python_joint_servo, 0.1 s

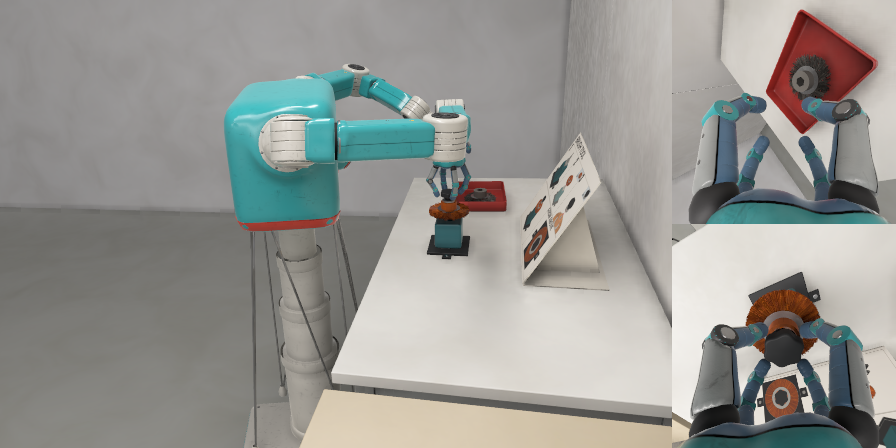R joints 87 16 -75 82 -93 87 -105, 417 38 163, -1 1 -100, 99 14 -1, 49, tips 0 -31 123, 31 0 123, 0 31 123, -32 0 123. L joints 58 78 -69 122 -141 66 -45, 510 362 165, 65 13 -75, -29 -86 -41, 54, tips 0 34 123, 33 0 123, 0 -34 123, -34 0 123. Torso joints 477. Base. Camera 145 -1443 709, -2 92 -38, 100 -1 -8
right.servo_j([1.521, 0.278, -1.302, 1.439, -1.623, 1.524, -1.836])
right.gripper.move(0.049)
right.move_thumb(0.000, -0.031, 0.123)
right.move_index(0.031, 0.000, 0.123)
right.move_middle(0.000, 0.031, 0.123)
right.move_ring(-0.032, 0.000, 0.123)
left.servo_j([1.007, 1.362, -1.204, 2.128, -2.467, 1.148, -0.781])
left.gripper.move(0.054)
left.move_thumb(0.000, 0.034, 0.123)
left.move_index(0.033, 0.000, 0.123)
left.move_middle(0.000, -0.034, 0.123)
left.move_ring(-0.034, 0.000, 0.123)
torso.move(0.477)
base.move(0.000, 0.000, 0.000)

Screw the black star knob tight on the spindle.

right.servo_j([1.526, 0.283, -1.309, 1.445, -1.618, 1.512, -2.278])
right.gripper.move(0.048)
right.move_thumb(0.000, -0.030, 0.123)
right.move_index(0.029, 0.000, 0.123)
right.move_middle(0.000, 0.029, 0.123)
right.move_ring(-0.030, 0.000, 0.123)
left.servo_j([1.007, 1.363, -1.203, 2.129, -2.467, 1.148, -0.781])
left.move_index(0.034, 0.000, 0.123)
